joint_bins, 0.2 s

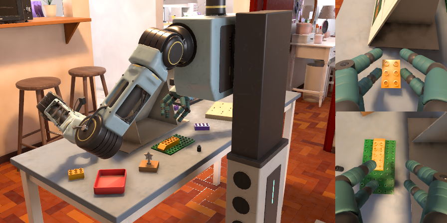R joints 3 52 -33 139 65 -71 51, 314 -73 905, -2 59 -81, 100 6 2, 44, tips 19 -30 131, 19 30 131, -19 30 131, -19 -30 131. L joints 10 41 -12 98 85 -79 18, 481 197 874, 9 -71 -70, -99 -11 -1, 25, tips 19 21 131, 19 -21 131, -19 -22 132, -19 22 131. Torso joints 735. Base. Camera -456 897 1353, 60 -73 -33, -78 -63 -1

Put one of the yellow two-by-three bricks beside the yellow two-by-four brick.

84 170 176 128 171 160 103 99 128 128 128 128 128 128 128 128 128 128 128 128 92 135 143 168 131 140 134 58 128 128 128 128 128 128 128 129 128 128 127 128 128 128 128 128
